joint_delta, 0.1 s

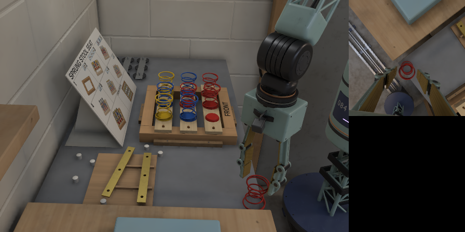R joints -27 42 102 0 35 -1, 723 354 952, 0 0 -100, 46 -89 0, 75. Torso joints 171. Base. Camera 1137 931 1575, -24 -80 -55, -96 28 2

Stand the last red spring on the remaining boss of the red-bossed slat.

R500503503500492500500 B500500500
